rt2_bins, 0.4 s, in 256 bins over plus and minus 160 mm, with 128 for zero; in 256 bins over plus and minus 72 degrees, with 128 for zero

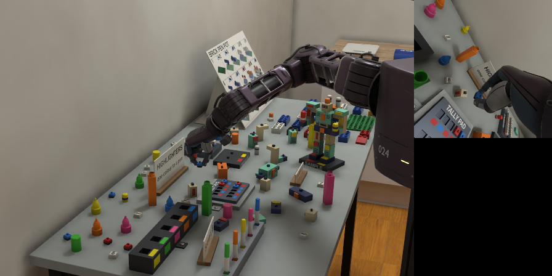R 309 -518 884, -18 -24 -96, 79 -61 0, 4, tips 13 27 104, 13 48 105, 6 38 52, -8 35 47, -18 34 43. Base. Camera 939 886 1519, -40 -85 -35, -91 42 1

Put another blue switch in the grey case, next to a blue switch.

0 77 157 95 128 128 118 255 128 128 128 128 128 128 128 128 128 128 128 128 128 128 128 128 128 128
